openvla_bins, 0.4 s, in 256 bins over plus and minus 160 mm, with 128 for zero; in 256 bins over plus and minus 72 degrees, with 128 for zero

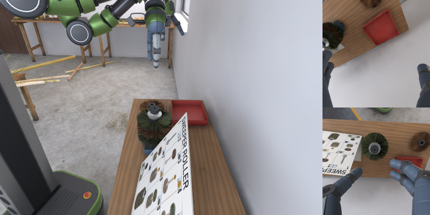R -21 -160 625, -3 84 54, -14 -54 83, 50, tips 0 -34 146, 12 33 146, -12 33 146. L 52 -330 875, 26 91 31, 63 -40 67, 126, tips 0 85 140, 12 -84 141, -12 -84 141. Base. Camera 601, 3 -84 -54

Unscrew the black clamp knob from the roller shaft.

128 156 147 128 128 128 101 128 128 128 128 128 128 128 128 128 127 157 147 128 128 128 255 128 128 128 128 128 128 128 128 128 128 128 128
